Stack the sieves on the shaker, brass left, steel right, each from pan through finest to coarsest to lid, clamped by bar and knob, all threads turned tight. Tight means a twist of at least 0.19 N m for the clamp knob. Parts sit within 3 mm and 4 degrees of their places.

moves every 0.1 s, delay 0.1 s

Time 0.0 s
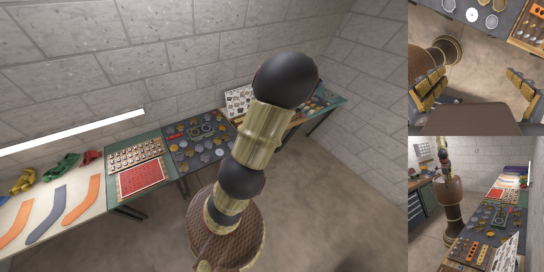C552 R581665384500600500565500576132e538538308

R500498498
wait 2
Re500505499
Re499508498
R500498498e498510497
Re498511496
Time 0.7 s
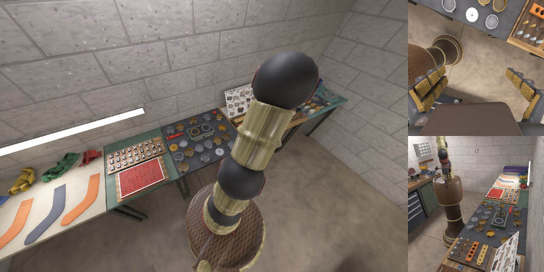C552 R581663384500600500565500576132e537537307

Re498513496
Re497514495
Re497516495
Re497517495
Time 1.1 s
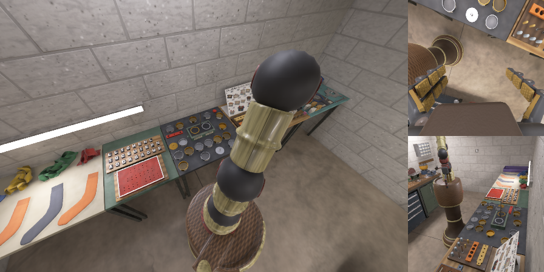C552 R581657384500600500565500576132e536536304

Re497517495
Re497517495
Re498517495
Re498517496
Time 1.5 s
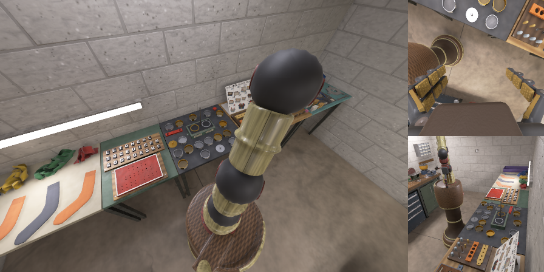C552 R581648384500600500565500576132e534535301

Re498517497
Re498517497
Re498517497
Re499517497
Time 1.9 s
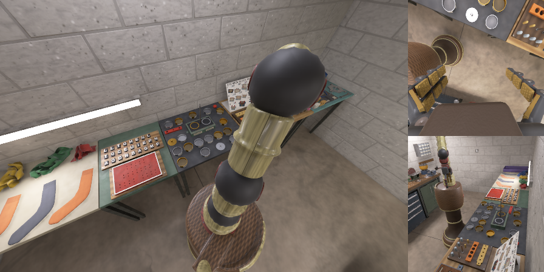C552 R581640384500600500565500576132e533533299

Re499517498
Re499517498
R500499499e499517498
Re500513499
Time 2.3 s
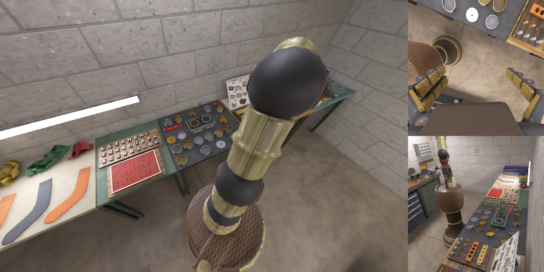C552 R581633384500600500565500576132e532534297

Re500508500
Re501505501
hold
hold
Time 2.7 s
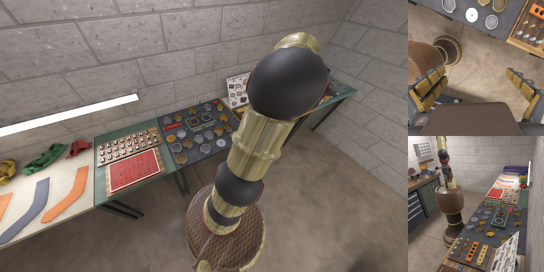C552 R581627384500600500565500576132e531532296

hold
hold
B500499499
B502493495
R501499498 B506483488
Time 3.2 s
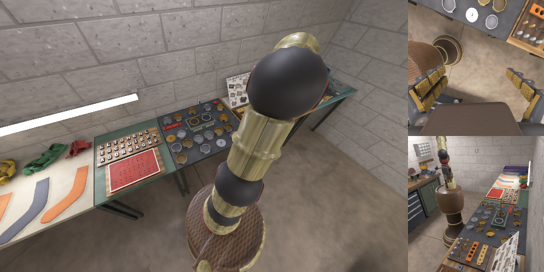C551 R581627384500600500565500576132e531532296

B509473480
B512463473
B514454466
B516447461
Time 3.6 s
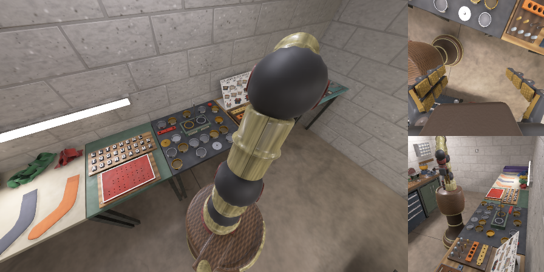C551 R582627385501600500565499576132e532532298

B517442458
B518438455
B519436453
B519436453
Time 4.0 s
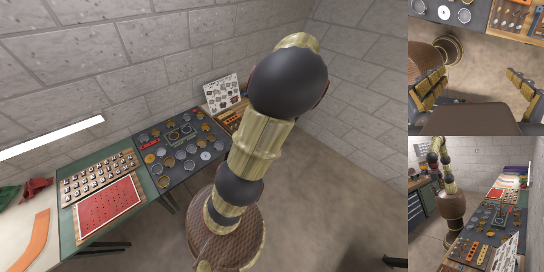C551 R582627385500600500565500576132e532532296

B518439455
B517443459
B515448463
B513455468
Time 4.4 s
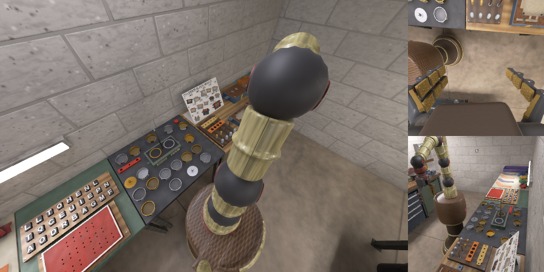C552 R581627384500600500565500576132e531532295

B511464474
B509475481
B505485488
hold
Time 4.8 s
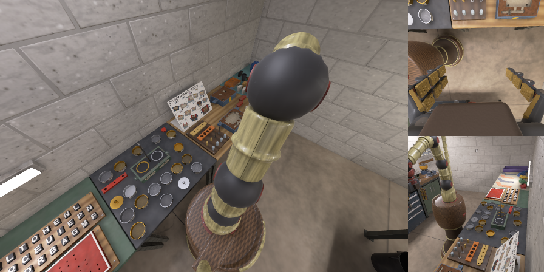C552 R581627383500600500565500576132e530532293

hold
hold
R501500501
hold
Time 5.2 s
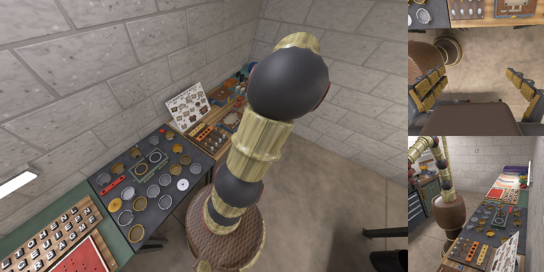C551 R581627384500600500565500576132e531532296

hold
hold
hold
hold
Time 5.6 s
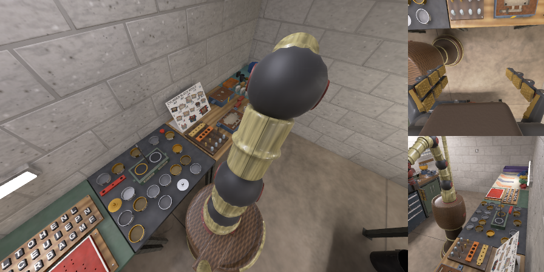C552 R581628384500600500565500576132e531532296

hold
R492505500500500500464
R482512501
R470519501500501500500
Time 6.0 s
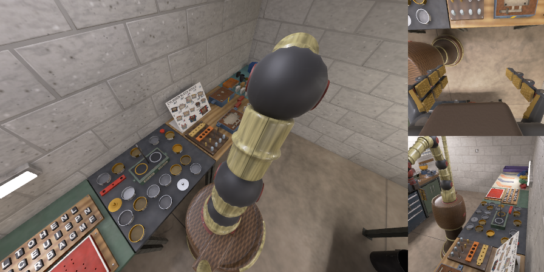C551 R580628385500600500565500576132e531532296

R461525501500503500500
R457529502500506500500
R457529503501509501500
R457530503501513501500
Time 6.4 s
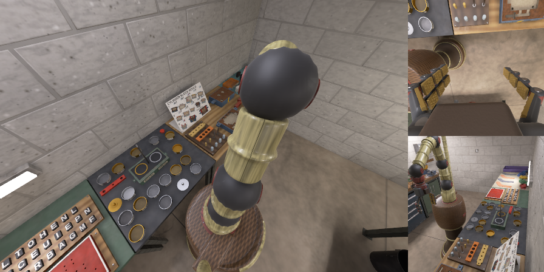C551 R564639386501600499568500573120e528532296

R457530502501516501500
R456530502500518501500
R456530502500519501500
R456530503501520501500
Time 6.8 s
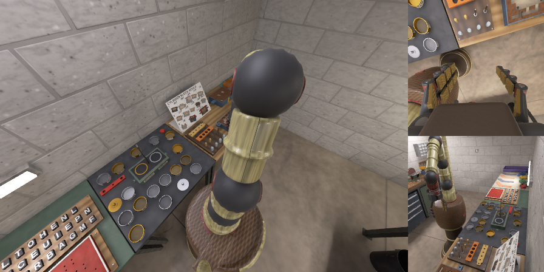C552 R546653388501600500583499556096e524534299

R456530503501520501500
R456530502500520501500
R456531503500520501500
R457531503501520501500
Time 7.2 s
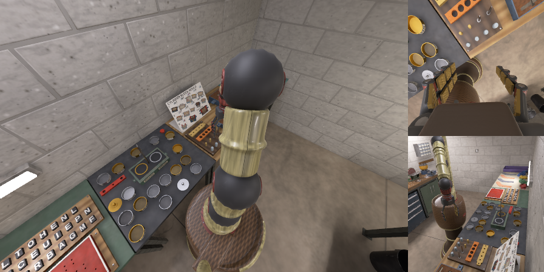C552 R526667390501600499596499529096e521536306

R457530503501520501500
R456529503501519501500
R456530503501519501500
R456530504501520501500
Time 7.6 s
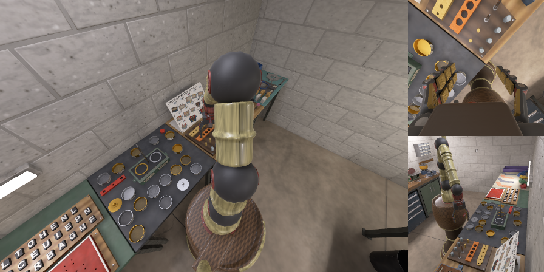C552 R507681392501600499600499499096e515541315

R456531503501520501500
R456531503501520501500
R456530503500520501500
R456530504500520501500
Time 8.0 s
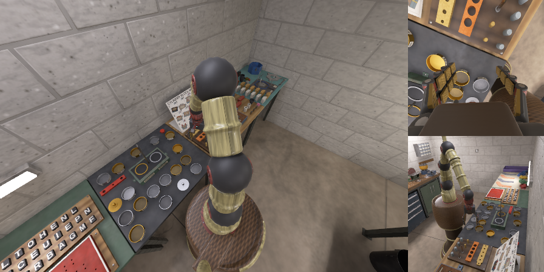C552 R488695393501600500595499470096e505548325

R456530504501519501500
R456530503501517501500
R456529503501514501500
R459528503501510502500
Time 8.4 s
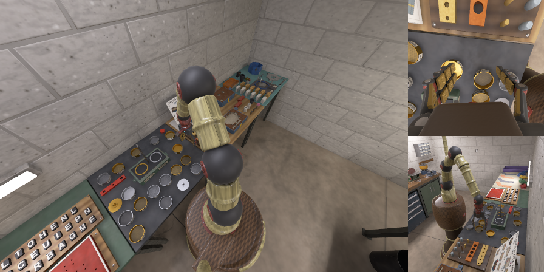C552 R469708395501600499583498444096e494557335

R463525503501506502500
R470520503501503501500
R475515502
R483510501
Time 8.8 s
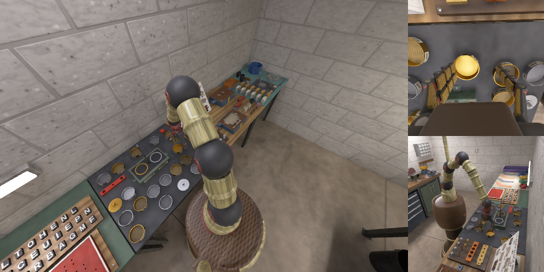C552 R454720397501600500577499436096e483567341

R490506501
R495502500
hold
hold
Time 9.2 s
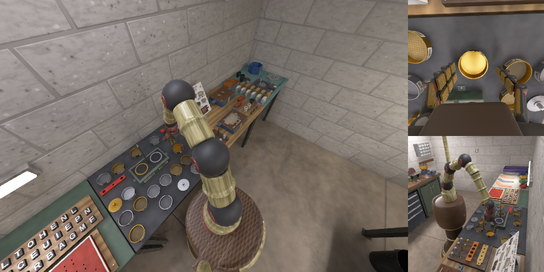C552 R448724397500600500577500436096e480570342

hold
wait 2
R501497499
hold
hold
